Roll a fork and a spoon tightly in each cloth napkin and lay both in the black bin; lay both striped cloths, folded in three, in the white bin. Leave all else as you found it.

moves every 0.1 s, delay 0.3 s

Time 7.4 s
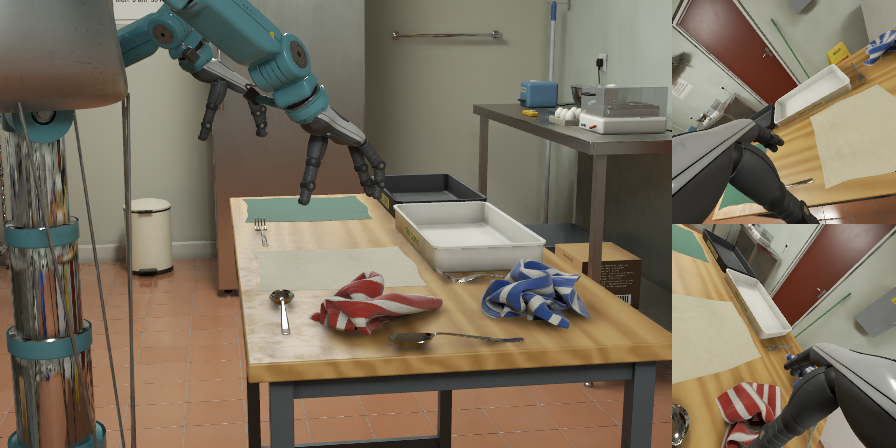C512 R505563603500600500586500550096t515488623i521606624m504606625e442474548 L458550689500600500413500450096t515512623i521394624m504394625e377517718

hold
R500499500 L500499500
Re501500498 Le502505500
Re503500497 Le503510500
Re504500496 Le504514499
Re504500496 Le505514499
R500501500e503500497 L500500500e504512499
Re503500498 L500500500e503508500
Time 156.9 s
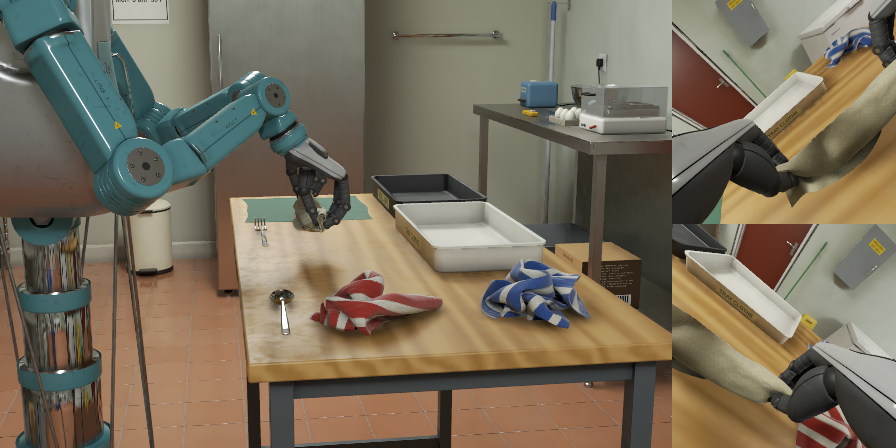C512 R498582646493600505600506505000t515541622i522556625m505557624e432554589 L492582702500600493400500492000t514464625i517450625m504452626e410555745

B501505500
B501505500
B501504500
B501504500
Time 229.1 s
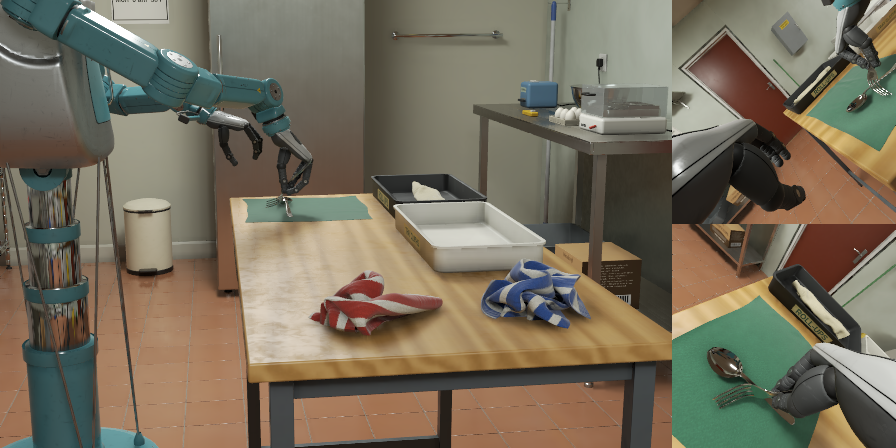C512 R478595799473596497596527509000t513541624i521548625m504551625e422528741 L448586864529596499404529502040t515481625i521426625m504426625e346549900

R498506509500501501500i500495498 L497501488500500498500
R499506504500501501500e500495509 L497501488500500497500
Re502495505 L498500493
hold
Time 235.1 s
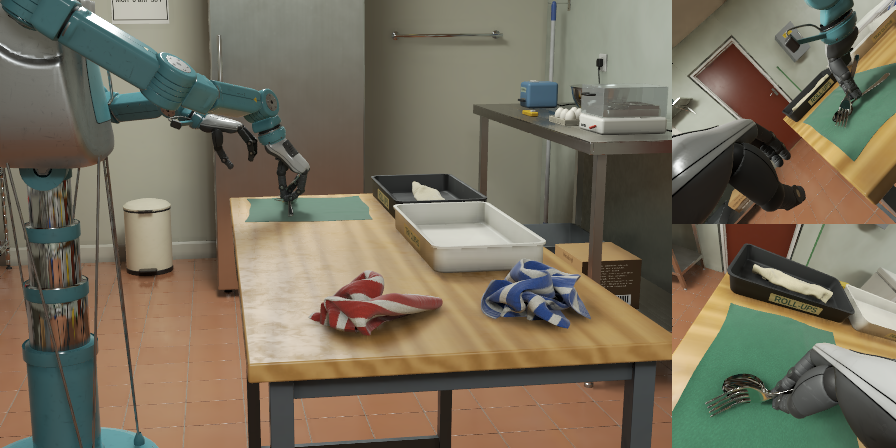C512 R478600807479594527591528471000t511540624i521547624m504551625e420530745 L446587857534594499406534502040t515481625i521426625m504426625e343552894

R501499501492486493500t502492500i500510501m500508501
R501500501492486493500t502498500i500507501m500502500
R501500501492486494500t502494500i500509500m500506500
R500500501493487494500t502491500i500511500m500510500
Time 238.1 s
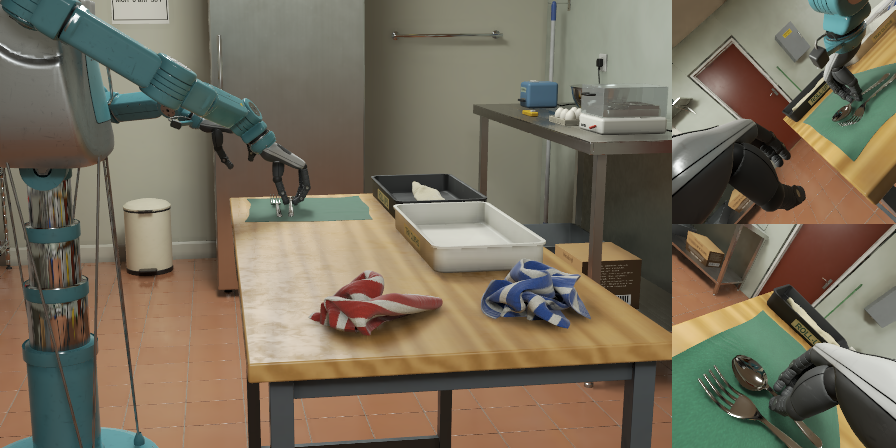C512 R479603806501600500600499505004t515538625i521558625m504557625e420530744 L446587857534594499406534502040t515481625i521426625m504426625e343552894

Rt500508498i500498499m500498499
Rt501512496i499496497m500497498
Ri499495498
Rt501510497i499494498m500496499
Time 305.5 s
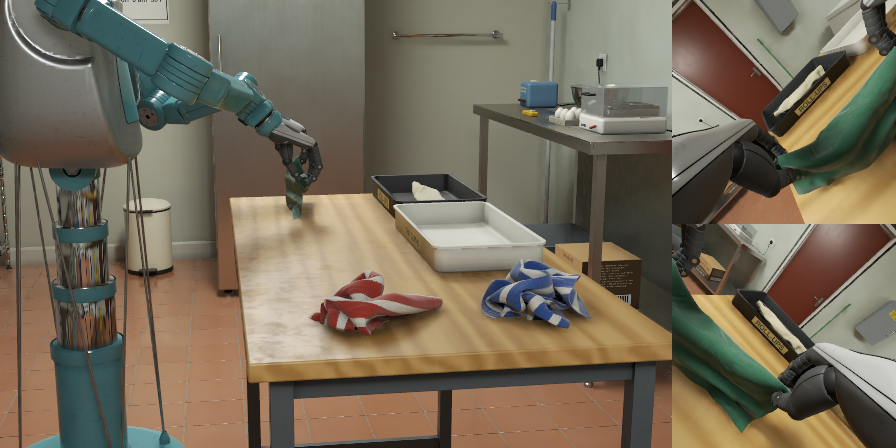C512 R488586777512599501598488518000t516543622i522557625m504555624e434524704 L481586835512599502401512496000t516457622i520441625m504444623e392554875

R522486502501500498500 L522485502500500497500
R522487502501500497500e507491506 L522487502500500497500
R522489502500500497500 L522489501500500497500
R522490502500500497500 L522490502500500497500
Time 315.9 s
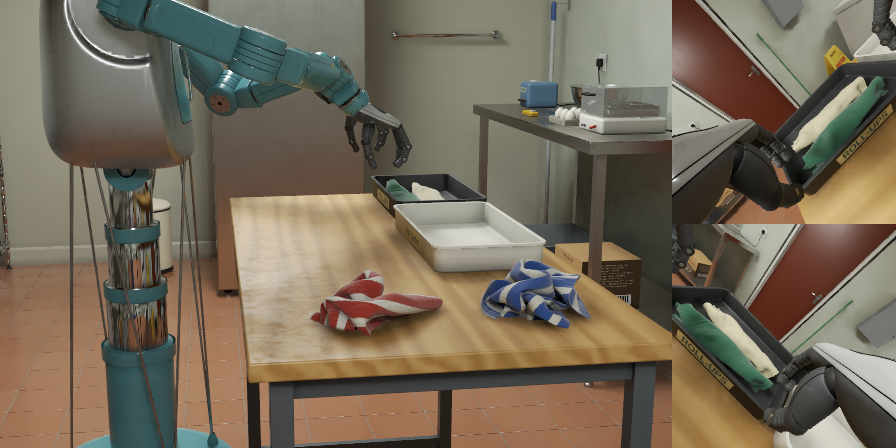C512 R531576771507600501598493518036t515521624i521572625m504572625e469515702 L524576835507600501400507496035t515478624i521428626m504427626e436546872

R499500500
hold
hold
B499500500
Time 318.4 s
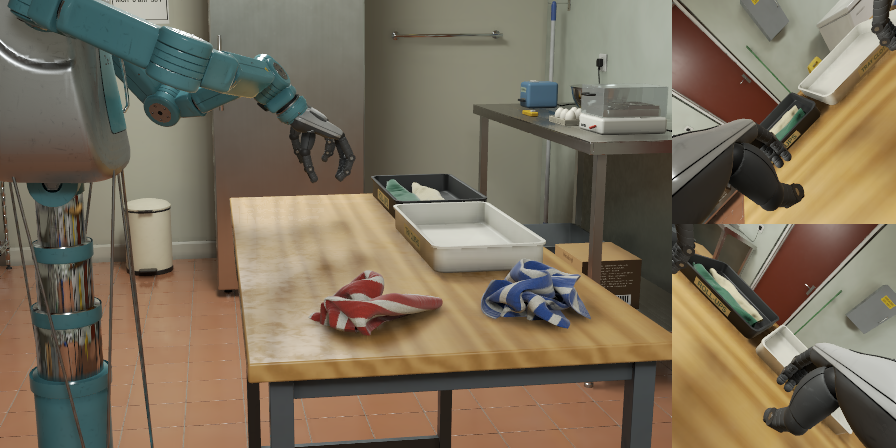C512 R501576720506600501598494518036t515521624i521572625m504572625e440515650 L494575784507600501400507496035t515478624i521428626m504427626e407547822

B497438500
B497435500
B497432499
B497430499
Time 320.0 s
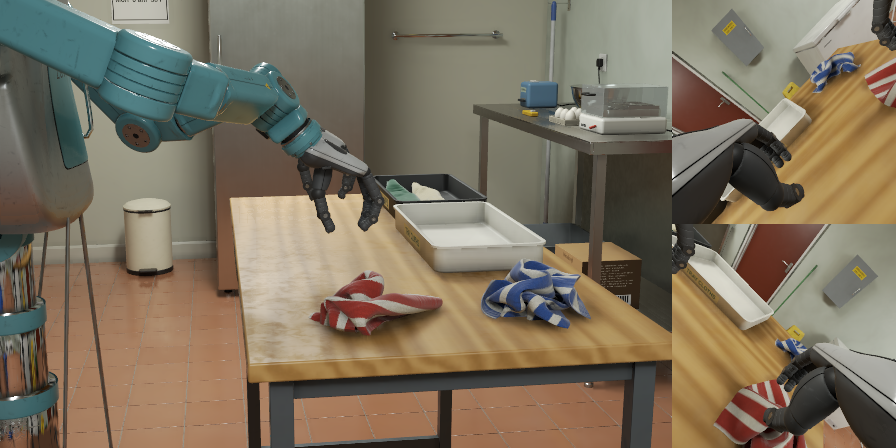C512 R509576603506600501598494517036t515521624i521572625m504572625e447515535 L501575668506600501400507496035t515478624i521428626m504427626e415547706

B499458500
B499464500
B498470500
B498477500
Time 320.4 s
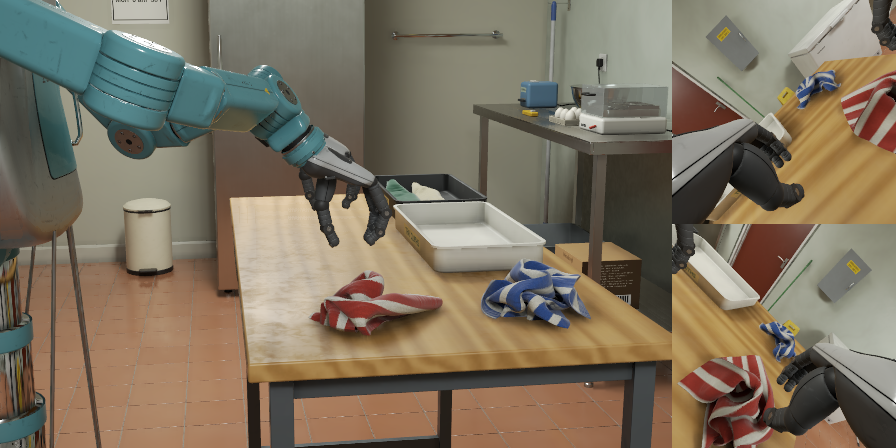C512 R510576582506600501598494517036t515521624i521572625m504572625e448515513 L503575647507600501400507497035t515478624i521428626m504427626e416547685

B499483500
B500489500
hold
hold
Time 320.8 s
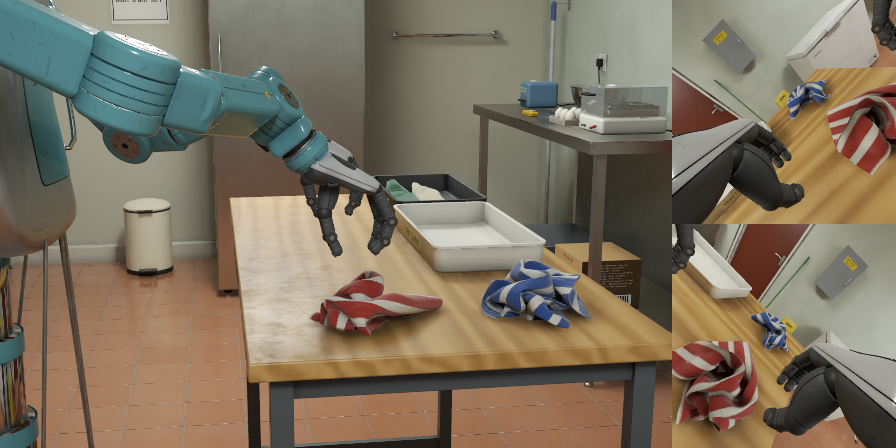C512 R510575571506600501598493517036t515521624i521572625m504572625e449515503 L503575636507600501400507497035t515478624i521428626m504427626e416547674

hold
hold
hold
hold
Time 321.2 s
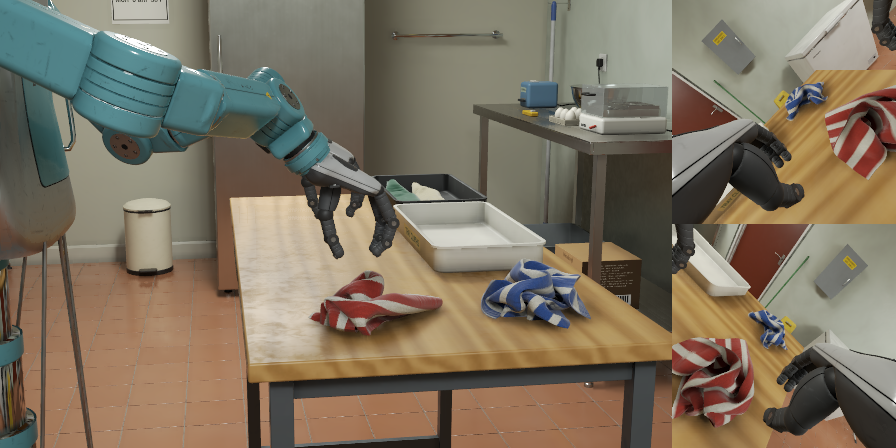C512 R510575570506600501598494517036t515521624i521572625m504572625e449515502 L503575635507600501400507497035t515478624i521428626m504427626e417547673

hold
hold
L498503494t500505500i500495500m500496500
L495506488500501501500t500511500i500489500m500490500
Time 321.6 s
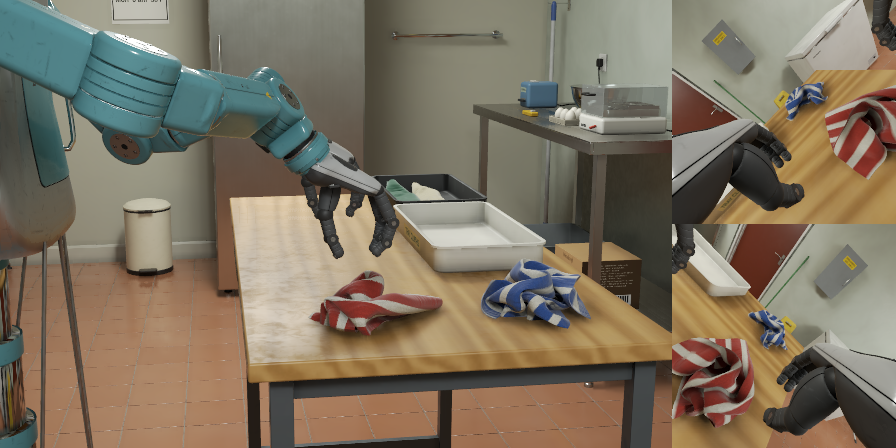C512 R510576570506600501598494517036t515521624i521572625m504572625e449515502 L503575635507600501400507497035t515478624i521428626m504427626e417547673

L494508484t500515500i500485500m500485500
L494508483500501501500t500517500i500483500m500483500
L494509483500502501500t501517500i500483499m500483499
L494511484500502501500t501515500i500484499m500483500
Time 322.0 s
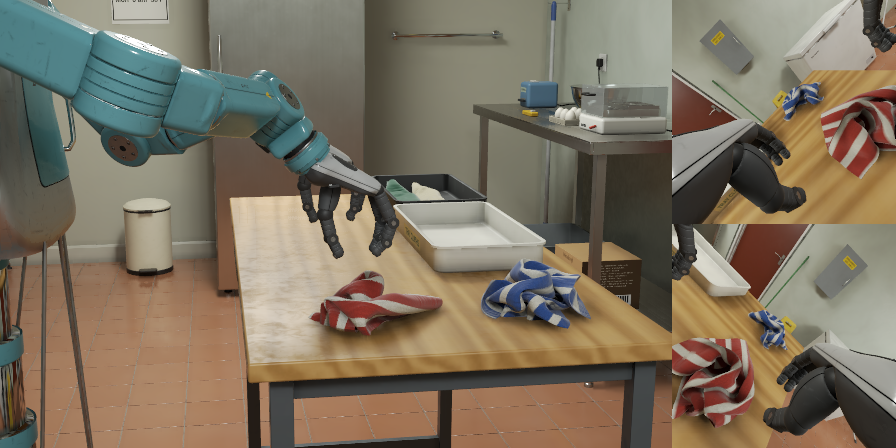C512 R510576570506600501598494517036t515521624i521572625m504572625e449515501 L502577631506600501400506497055t515488624i521418626m504418626e416548671

L494512484500501502500t500512499i500489499
L494513485500501502500t500507499
L494514485
L494515486499502501500
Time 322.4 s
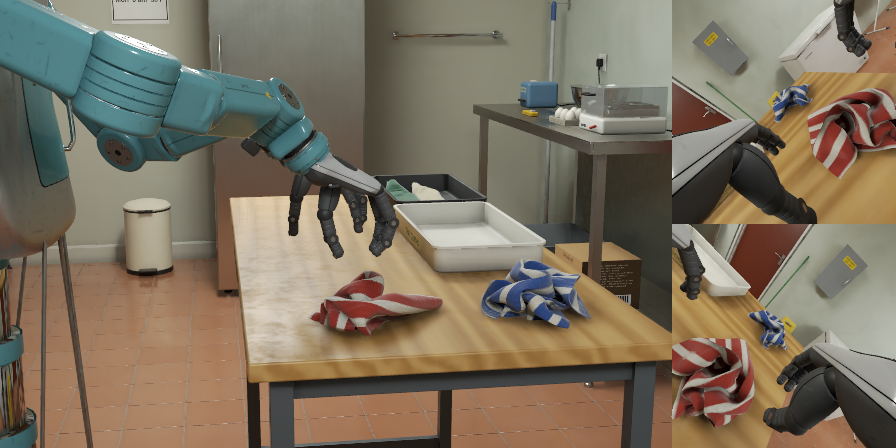C512 R510576570506600501598494517036t515521624i521572625m504572625e449515501 L499582624504600501400504499096t515508624i521396625m504397626e415550667

L495515487
L496516488500501501500
L496517490500501501500
L497517492500502501500
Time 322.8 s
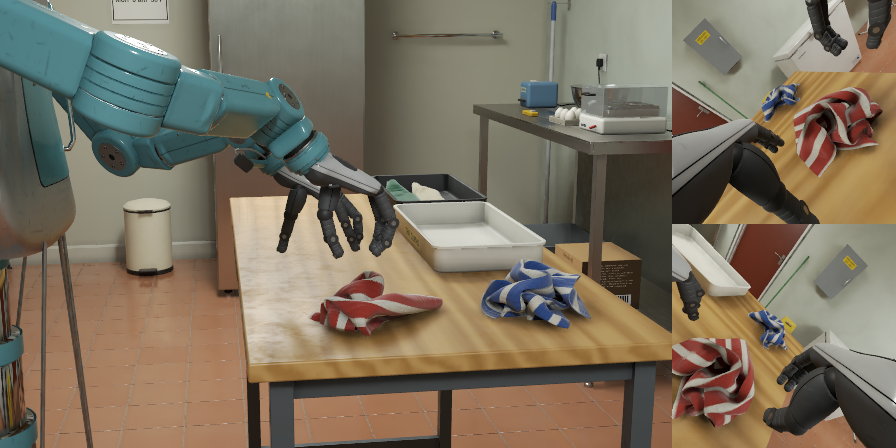C512 R510576570506600501598494517036t515521624i521572625m504572625e449515501 L497588618502600500400502502096t515511623i521395625m504395626e414551663

L497517493
L498516494500501501500
L499515495500501502500
L499515497
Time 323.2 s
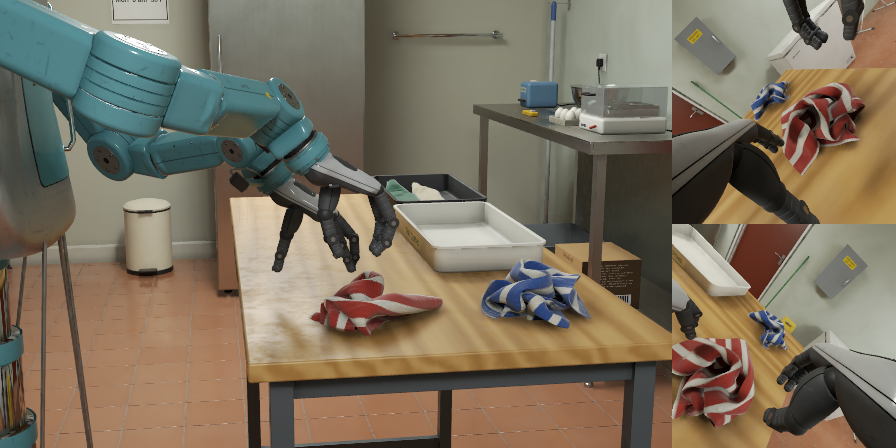C512 R510576570506600501598494517036t515521624i521572625m504572625e449515501 L495595614501600501400501503096t515511623i521395625m504395626e413553660

L499513498499501501500
L499512498
L500509499
L500508500
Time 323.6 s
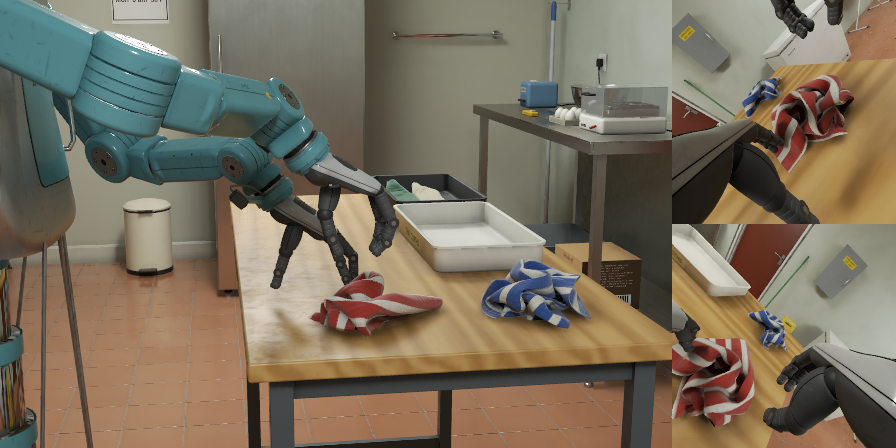C512 R510576570506600501598494517036t515521624i521572625m504572625e449515501 L494601613498600500400498505096t515511623i521395625m504395626e412553659

L500505500500501500500
L500503500
L500502500
hold
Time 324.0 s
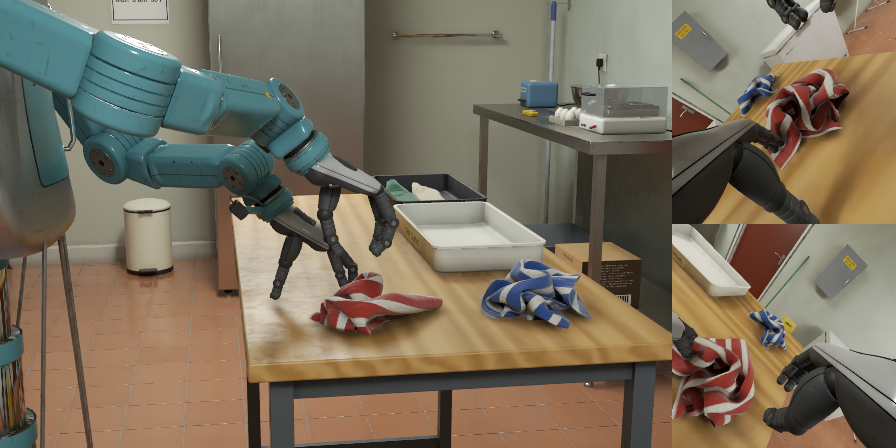C512 R510576570506600501598494517036t515521624i521572625m504572625e449515501 L494605613498600500400498506096t515511623i521395625m504395626e412553658

Lm501499500
hold
L499502501
L494501502
L489501505m501499500
L487501506m500501500
L486501507
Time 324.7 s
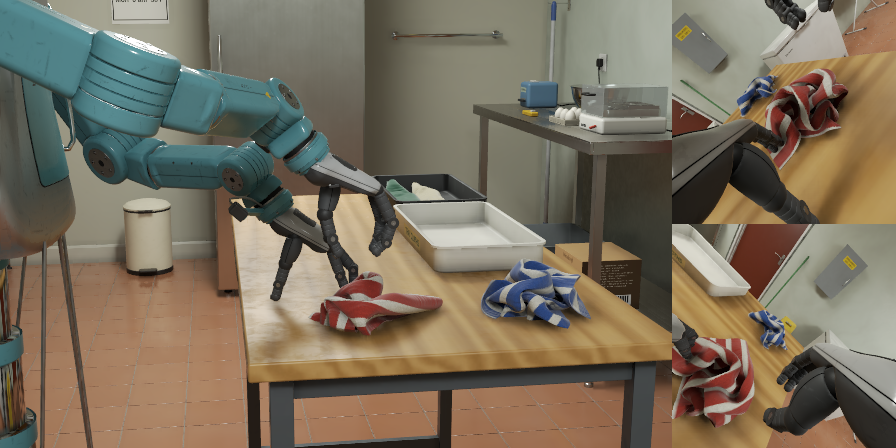C512 R510576570506600501598494517036t515521624i521572625m504572625e449515501 L494605613499600500400499506096t515511623i521395625m504394625e411554659

L487501506e492503511
L487501506m500502500
L487501506
L487501506m499503500
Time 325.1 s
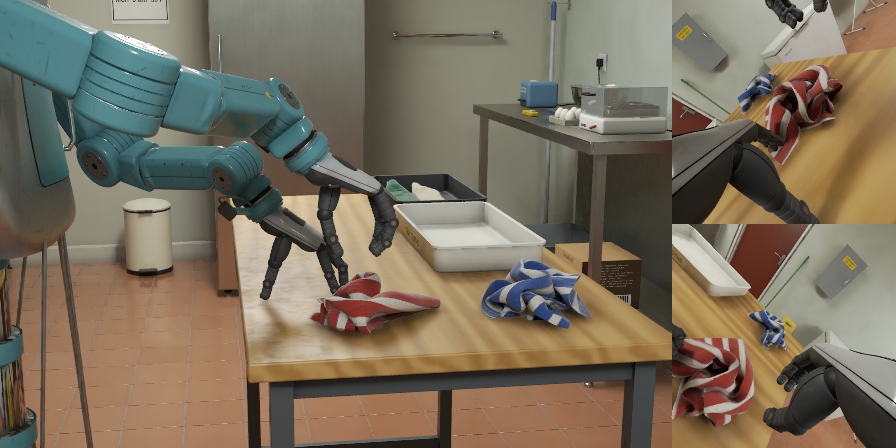C512 R510576570506600501598494517036t515521624i521572625m504572625e449516501 L489605615499600500400499506096t515511623i521395625m505393625e407556663

L487500506
L487500506
L487501506
L488501506t500498501i500502501m500505501
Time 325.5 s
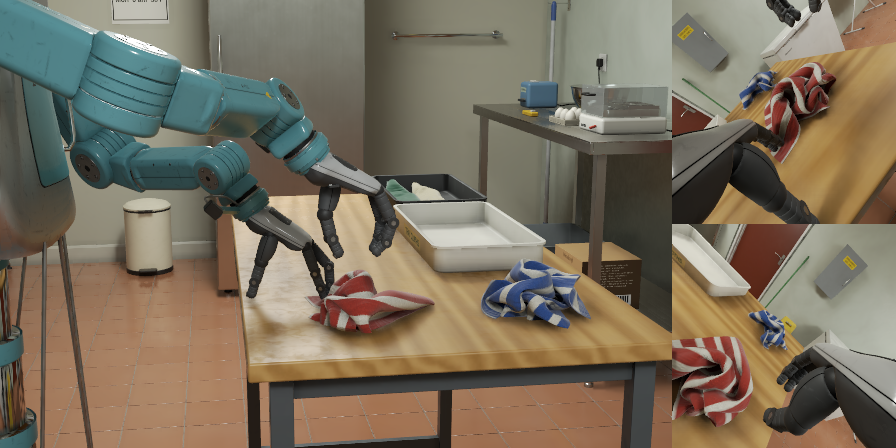C512 R510575570506600501598494517036t515521624i521572625m504572625e449516501 L483605617499600500400499506096t515511623i521395625m504394625e403557667

L491501505500500499500
L494502503500500497500t500496501m500505501
L495503503500500496500i500502501m500502500
L496504503500500495500t500491502i500506501m500504500
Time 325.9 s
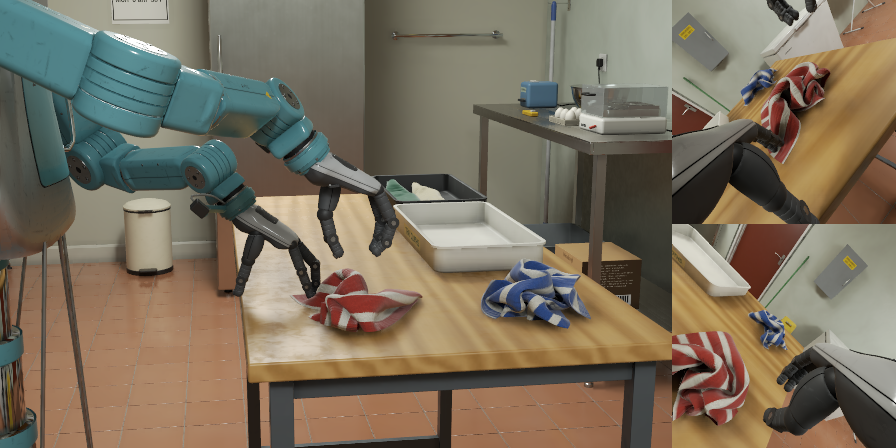C512 R510575570506600501598494517036t515521624i521572625m504572625e449516501 L478605620499600500400499506096t515510624i521397625m504396625e398558670

L496504503500500495500t500496500i500504500m500504500
L495504503500499495500t500499500i500500499m500505500
L495504503500499494500t500504499m500504500
L496504503500500494500i500500498m500505500
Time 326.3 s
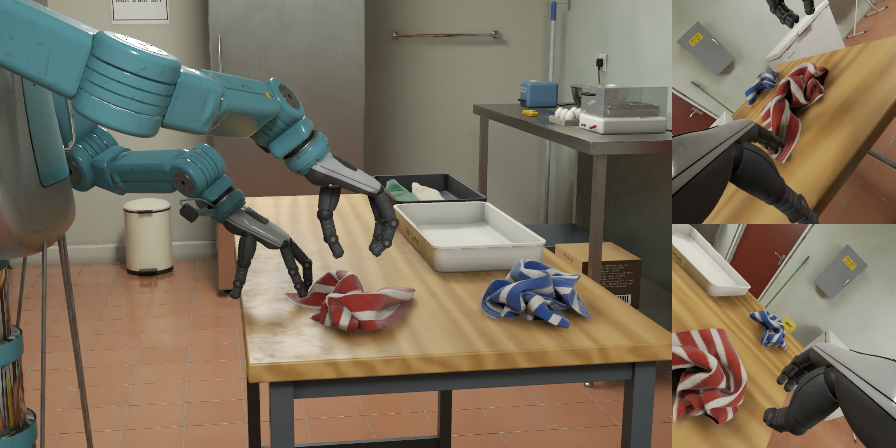C512 R510576570506600501598494517036t515521624i521572625m504572625e449516501 L477606621506600500400506506089t515505625i521402627m504399625e394559672

L496504503500500494500t500501500i500500499m500501500
L495503503500500494500t500489502i500501500m500504500
L495503503500500495500t499499500i500498499m500503500
L496502503499500495500t500496499i500505499m500505500
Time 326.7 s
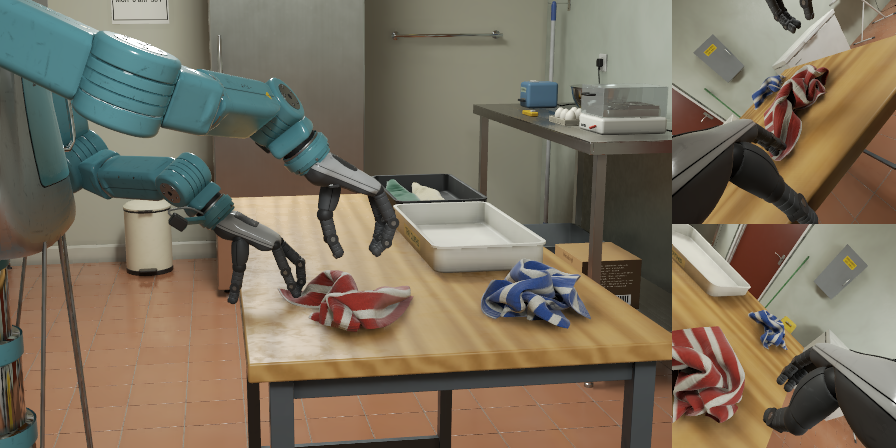C512 R510576570506600501598494517036t515521624i521572625m504572625e449516501 L475607622515599499401515506088t516507624i521403626m504404625e388560673

L496501503499500496500t500494499i500509499m500505500
L496501503500500498500t500492499i500504499m500505500
Lt500497499i500503500m500504500
Lt500499500i500503500m500502500
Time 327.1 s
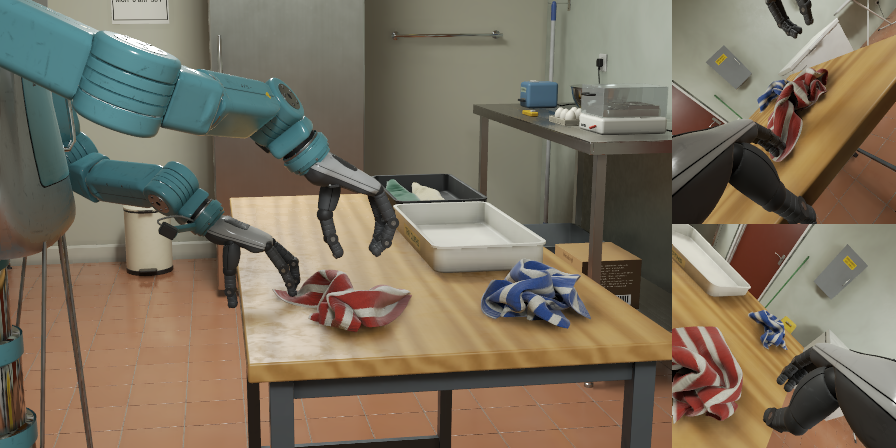C512 R510576570506600501598494517036t515521624i521572625m504572625e449516501 L473608624523597498403523505080t515501625i521406625m504407625e383561675

L500501500500500500500t500493500i500508500m500505500
Lt500499500i500501500m500502500
hold
Li500497500m500502501
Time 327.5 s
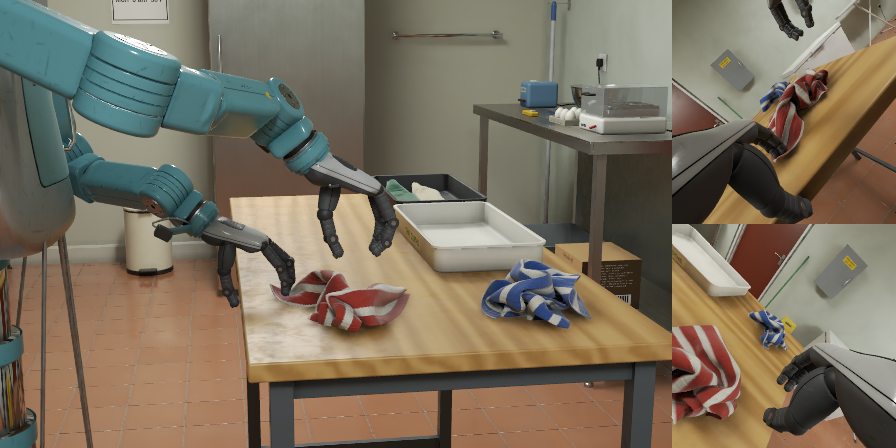C512 R510576570506600501598494517036t515521624i521572625m504572625e449516501 L473608624524597499403524506070t515496624i521412625m504410625e383561675

hold
hold
hold
hold
Lt500498500i500502500
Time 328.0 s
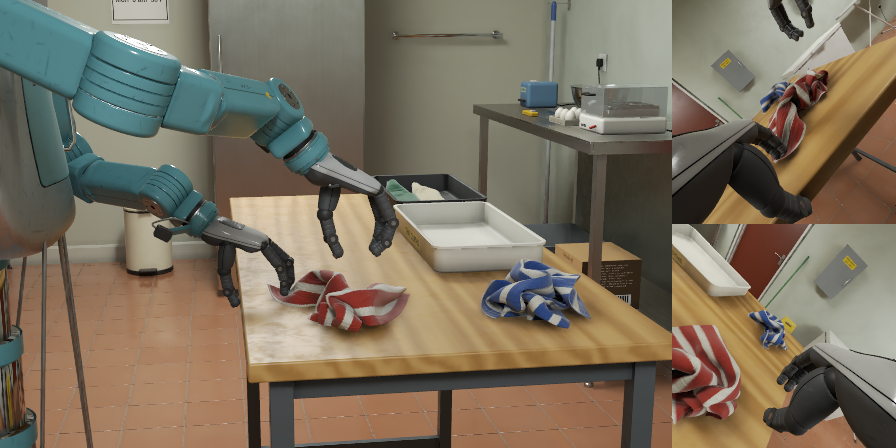C512 R510576570506600501598494517036t515521624i521572625m504572625e449516501 L473607624524597498403524506068t515495624i521411625m504411625e383561675

L498501502500500500500t500497500m500501500
L497501503500500499500t500492500i500506500m500503499
L496501503500500498500t500483499i500511500m500506499
L496501502500500498500t500481499i500512500m500508500
L497501503500500498500t501476496i500515498m500510499
L498501504500500498500t500480497m500508500
L498502504500500497500i500511499m500507499
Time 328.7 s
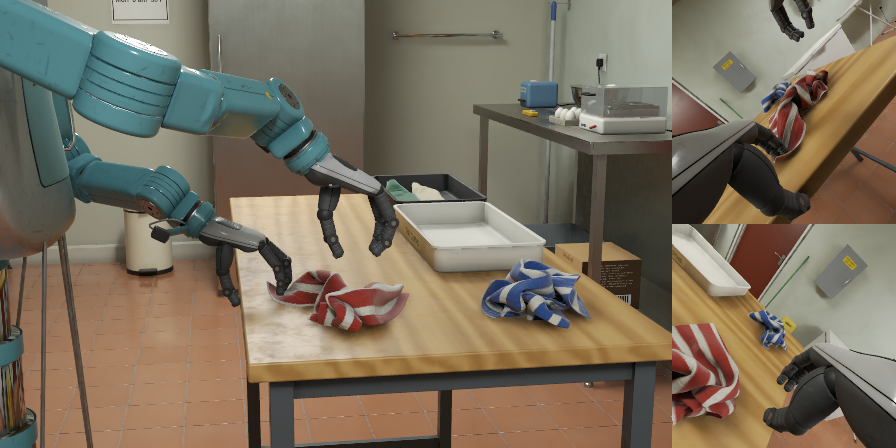C512 R510575570506600501598494517036t515521624i521572625m504572625e449516501 L471608625527596498404527506056t516487624i521418625m504415625e380561676

L499502504500500497500t498503500i500497501m500501501
L499502505500500497500t498500500i500498501
L498502506500499497500t498503501i500498501m500501501
L497502504500499496500t499498500i500501500m500501500e493499503
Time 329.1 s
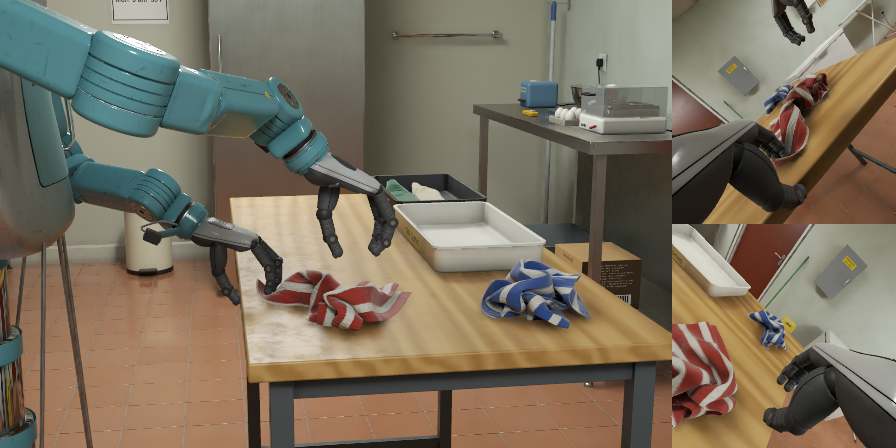C512 R510575570506600501598493517036t515521624i521572625m504572625e449516501 L469607626531595498405531506039t517480624i521427624m504424624e376561677

L496501503500500496500t500491499i500506499m500503499e493499503
L496501503500500496500t501482497i500511498m500506499
L496501503500500495500t501482496i500512498m500507499
L496501503500500494500t501478494i499514497m500508499
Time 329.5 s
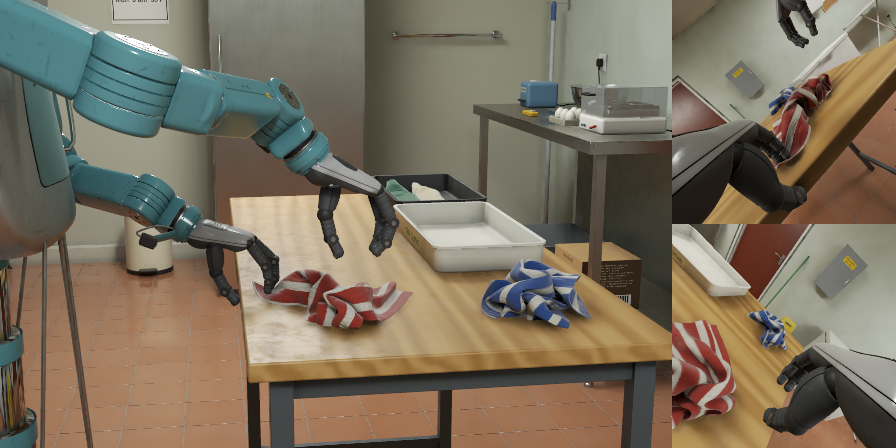C512 R510575570506600501598494517036t515521624i521572625m504572625e449516501 L469608627536593498407536505042t516481624i521425625m504423625e373560678

L497501504500500493500t500483495i499511498m500506499
L498502504500500493500t499490498i500506499
L498502504500500492500t499497500i500501501m500500501
L498502505500499491500t498501501i500499501
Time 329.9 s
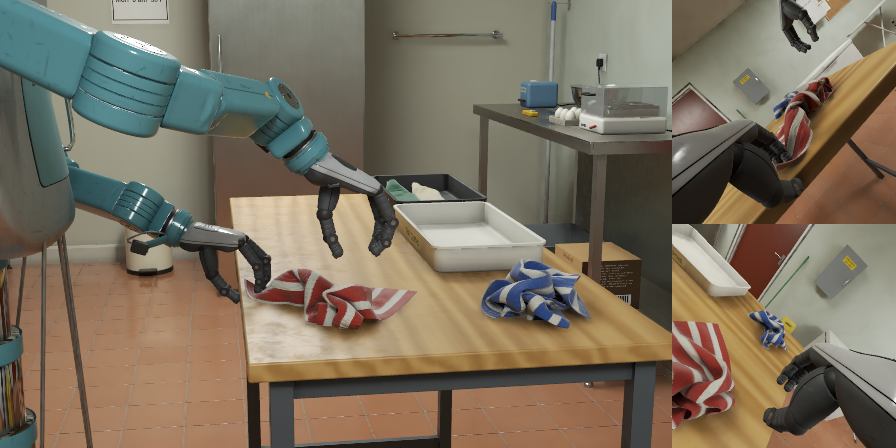C512 R510575570506600501598493517036t515521624i521572625m504572625e449516501 L466608628543590497410543505020t517469622i521436624m505431624e368561677

L497502505500499490500t498501501i500500501m500500501
L497501504500500490500t498499500i500501500m500501500
L496501502500500492500t499498500i500502500m500502500
L496501501500500493500t499497500
